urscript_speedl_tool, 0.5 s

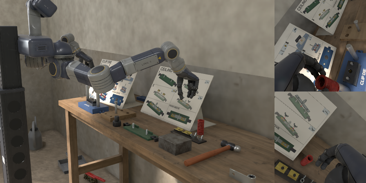R 217 323 1330, 0 100 -1, 82 0 57, 34, tips 15 22 124, 23 71 125, 6 72 125, -10 40 66, -21 39 59. L -321 309 1890, -1 100 0, -100 -1 9, 24, tips 15 -27 124, 24 -66 125, 6 -66 125, -10 -43 56, -22 -42 51. Base. Camera 526, 0 22 98, 100 0 0

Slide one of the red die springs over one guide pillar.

speedl(in_tool([0.001, -0.001, 0.000, 0.00, 0.00, 0.00]), a=5) # right
rq_move(164) # right
set_thumb([0.000, 0.000, 0.000]) # right
set_index([0.000, 0.000, 0.000]) # right
set_middle([0.000, 0.000, 0.000]) # right
set_ring([0.000, 0.000, 0.000]) # right
set_little([0.000, 0.000, 0.000]) # right
speedl(in_tool([0.006, -0.010, 0.003, 0.00, 0.00, 0.00]), a=5) # left
rq_move(229) # left
set_thumb([0.000, 0.000, 0.000]) # left
set_index([0.000, 0.000, 0.000]) # left
set_middle([0.000, 0.000, 0.000]) # left
set_ring([0.000, 0.000, 0.000]) # left
set_little([0.000, 0.000, 0.000]) # left
set_base([0.000, 0.000, 0.000])
